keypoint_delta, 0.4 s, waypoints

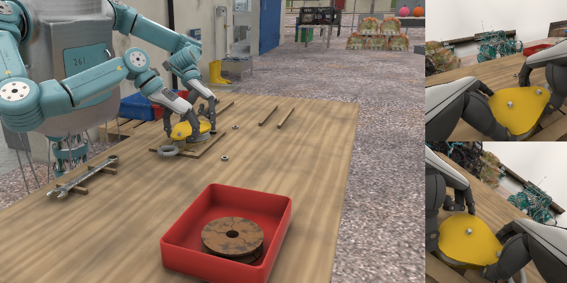R -89 346 924, 6 99 13, 91 0 -42, 54, tips 15 10 125, 21 82 125, 4 75 125. L -50 344 1011, -22 85 -48, -91 0 42, 61, tips 14 5 125, 14 -97 126, 6 -45 63. Base. Camera 1243, -1 37 93, 100 2 0

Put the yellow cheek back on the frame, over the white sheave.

R500502501514500493487500506t502507500i500493500m500499500 L499502500514501494487501507t503492501i501507501m500500501
